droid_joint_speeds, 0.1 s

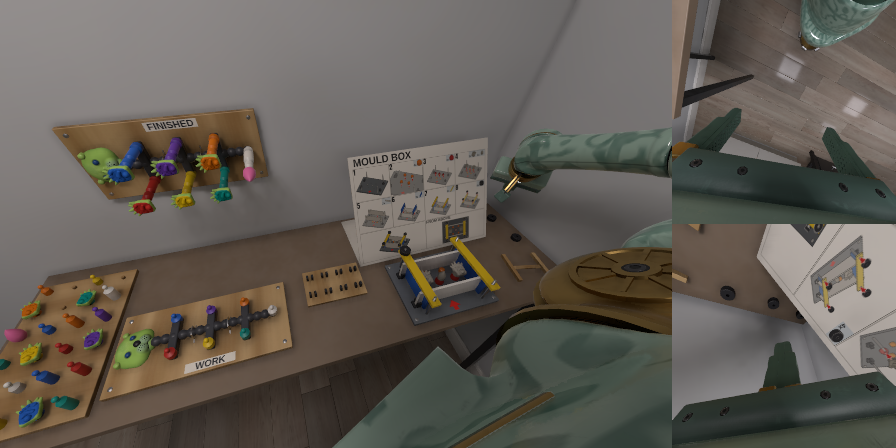R joints 55 103 -77 86 76 -51 88, 313 -780 162, 23 -55 -81, 94 35 2, 0. L joints 13 117 -46 135 98 -50 130, 252 436 130, 2 -2 -100, -99 13 -2, 110. Torso joints 342. Base. Head -36 44. Camera 131 -48 582, 58 -42 -70, -59 -81 0

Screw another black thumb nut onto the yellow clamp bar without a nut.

[-0.19, -0.21, -0.30, -0.56, 0.72, 0.12, 0.06, 0.64, 0.00, 0.00, 0.01, 0.00, 0.00, 0.00, 0.00, 0.00, 0.000, 0.000, 0.000, 0.00, 0.00, 0.00]
